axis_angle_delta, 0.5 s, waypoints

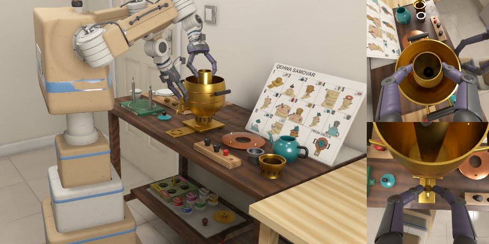R 393 -46 929, 48 11 -87, 23 -97 0, 17, tips 0 -16 145, 0 17 146. L 501 -18 1008, -2 -62 -79, -100 4 0, 50, tips 0 33 146, 0 -34 146. Base. Camera -199 -1478 1392, 36 87 -34, 92 -38 1

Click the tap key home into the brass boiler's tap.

right position: 0.0 0.0 0.2; rotation: -0.30 0.93 0.21 0.3; gripper: 1.8; thumb: 0.0 -0.2 0.0; index: 0.0 0.2 0.0
left position: 0.0 0.1 0.1; rotation: 0.68 0.73 -0.03 0.3; gripper: 5.2; thumb: 0.0 0.2 0.0; index: 0.0 -0.2 0.0
